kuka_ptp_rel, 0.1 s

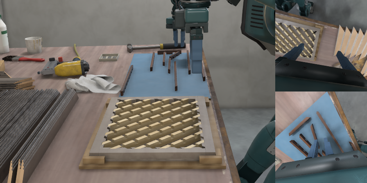R joints 80 89 -90 67 -86 80 91, 347 -665 74, 0 0 -100, -92 38 0, 20. L joints 2 96 21 114 106 -108 27, 328 420 266, 0 -1 -100, 1 100 -1, 110. Torso joints 364. Base. Camera 380 1418 516, 8 -95 -30, -100 -7 -4

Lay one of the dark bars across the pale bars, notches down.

R: PTP_REL {A1 -0.20, A2 -1.06, A3 -0.05, A4 -1.56, A5 0.18, A6 -0.19, A7 -0.52}
L: PTP_REL {A1 -0.06, A2 0.10, A3 -0.01, A4 -0.03, A5 0.05, A6 0.09, A7 -0.01}
